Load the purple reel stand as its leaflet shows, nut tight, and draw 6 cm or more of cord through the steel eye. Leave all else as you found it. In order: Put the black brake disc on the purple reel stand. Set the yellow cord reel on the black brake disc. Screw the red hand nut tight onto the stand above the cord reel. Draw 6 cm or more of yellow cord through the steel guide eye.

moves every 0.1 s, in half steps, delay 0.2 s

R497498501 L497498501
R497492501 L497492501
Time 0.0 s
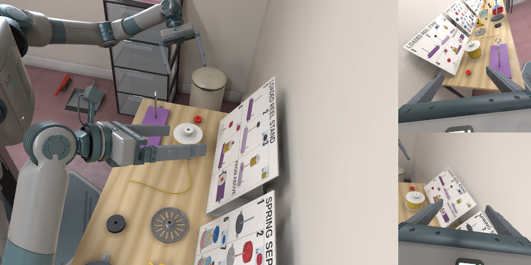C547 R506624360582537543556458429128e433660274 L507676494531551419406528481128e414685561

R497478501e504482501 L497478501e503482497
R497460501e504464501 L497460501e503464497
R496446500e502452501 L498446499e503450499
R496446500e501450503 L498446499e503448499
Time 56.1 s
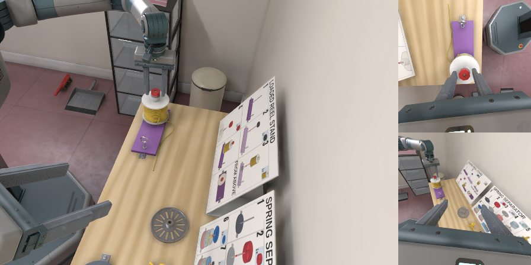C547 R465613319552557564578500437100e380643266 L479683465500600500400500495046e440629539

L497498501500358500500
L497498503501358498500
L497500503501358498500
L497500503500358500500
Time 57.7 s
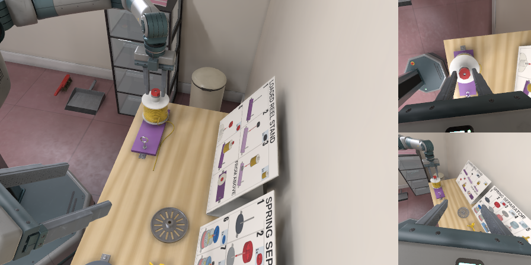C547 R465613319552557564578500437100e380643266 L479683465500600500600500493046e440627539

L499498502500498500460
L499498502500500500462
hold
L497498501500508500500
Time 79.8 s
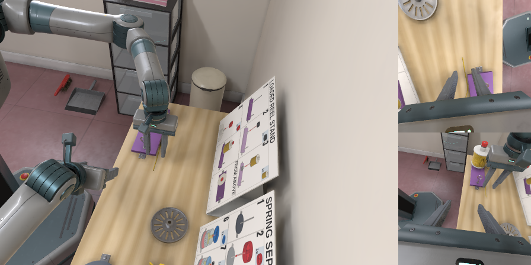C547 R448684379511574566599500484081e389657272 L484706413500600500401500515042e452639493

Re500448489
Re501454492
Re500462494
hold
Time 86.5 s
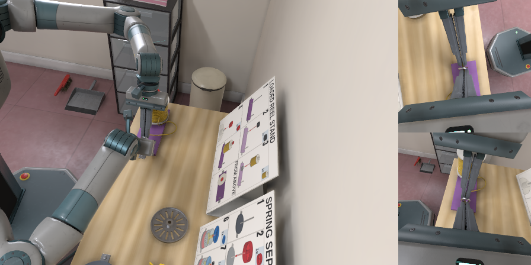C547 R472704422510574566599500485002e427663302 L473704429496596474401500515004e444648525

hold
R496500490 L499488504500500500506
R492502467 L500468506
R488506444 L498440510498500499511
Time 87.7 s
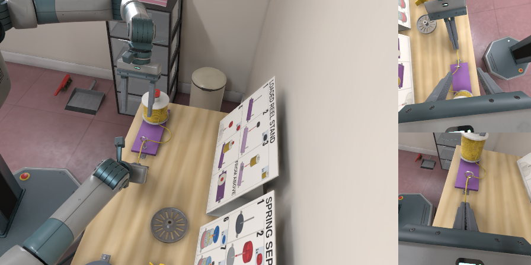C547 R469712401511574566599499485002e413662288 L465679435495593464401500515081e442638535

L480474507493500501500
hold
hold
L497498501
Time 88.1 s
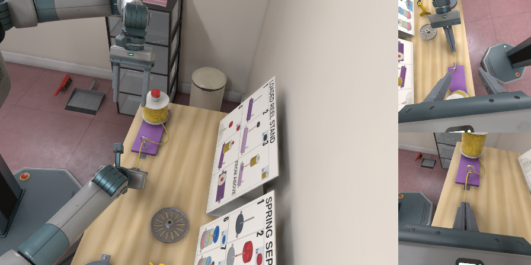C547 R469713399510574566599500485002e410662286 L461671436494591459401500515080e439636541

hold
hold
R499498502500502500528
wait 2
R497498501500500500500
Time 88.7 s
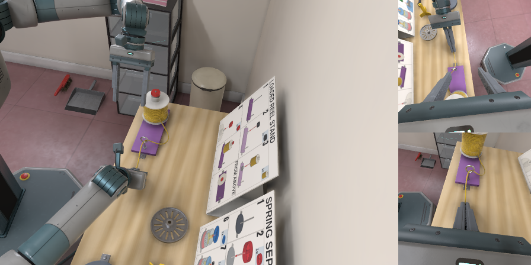C547 R469713399511574566599500485013e410662286 L460671436494591458401500515080e438636541

R498486499500500500509
R498468495
R494442489500500500517
R488418482
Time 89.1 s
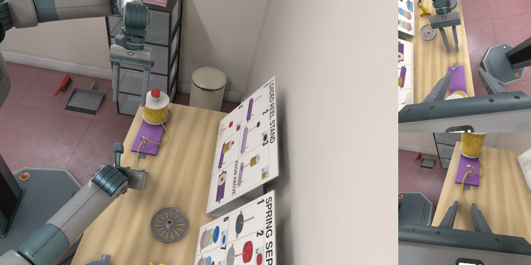C547 R469713399511574566599500484039e410662286 L460671436494591458401500515080e438636541

R478402480500500500517
R467398480
R462410483500498500507
R464428488
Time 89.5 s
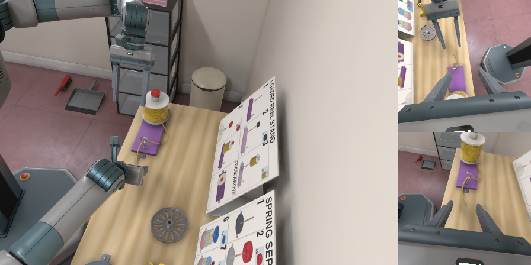C547 R468702396511574566599500484073e409657284 L460671436494591458401500515080e438636541

R475450492
hold
hold
R496494500
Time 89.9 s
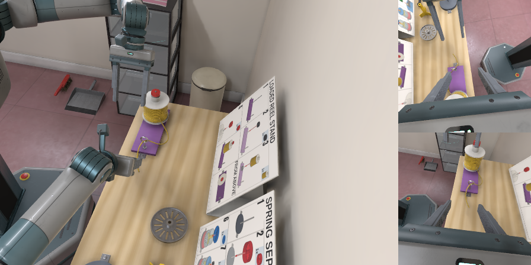C547 R462690394511574566599499484080e407651280 L460671436494591458401500515080e438636541

hold
hold
hold
hold
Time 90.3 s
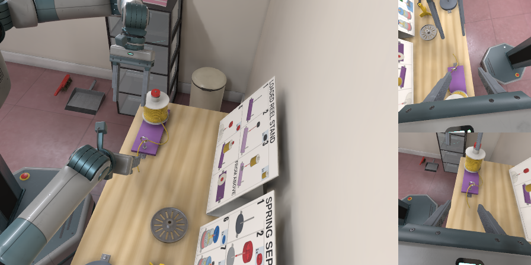C547 R462688393510574566599500485080e407651280 L461671436494591458401500515080e438636541

hold
hold
hold
hold
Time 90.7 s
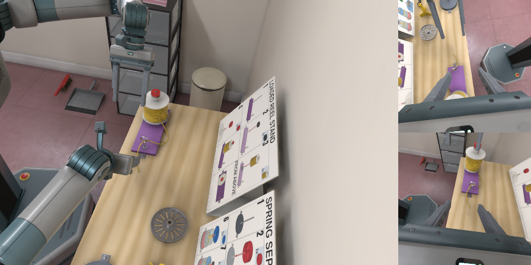C547 R462688393510574566599500485080e407651280 L460671436494591458401500515080e438636541

hold
hold
hold
hold
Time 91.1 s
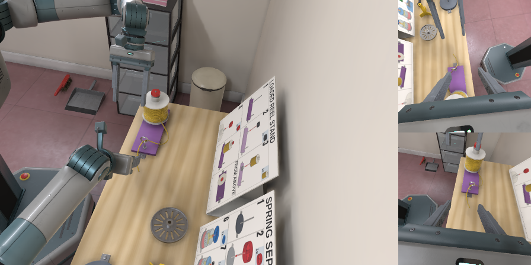C547 R462688393510574566599500485080e407651280 L460671436494591458401500515080e438636541

done
